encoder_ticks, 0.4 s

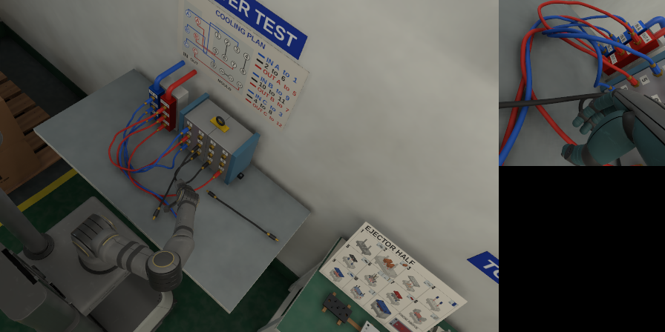R joints 87 67 73 129 -61 25 -36, 416 -12 69, 10 -1 -100, 56 83 4, 24, tips 13 21 104, 18 57 105, 4 58 105. Torso joints 576. Base. Camera -75 -430 1392, 50 19 -84, 61 -77 19
3038,2810,2878,3516,1348,2336,1636,24,13,21,104,18,57,105,4,58,105,576,0,0,2048

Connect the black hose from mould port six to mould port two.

3010,2992,2944,3396,1464,2676,1242,24,13,20,104,17,57,105,4,58,105,576,0,0,2048
